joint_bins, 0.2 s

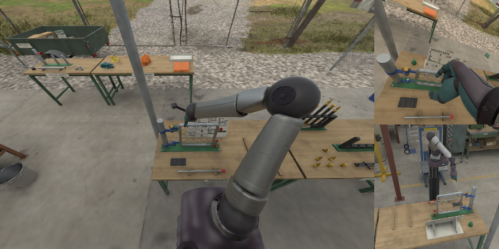R joints 24 36 54 111 98 -35 -75, 542 157 1261, -1 25 -97, 95 -29 -9, 25, tips 15 19 124, 15 75 125, 6 44 74, -9 40 66, -21 39 60. Torso joints 986. Base. Head 0 50. Camera 20 154 1867, 64 0 -77, 0 -100 0

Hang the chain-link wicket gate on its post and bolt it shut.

143 138 115 143 79 155 160 70 128 128 128 128 128 128 128 128 128 128 128 128 128 128 127 128 128 128 128 128 128
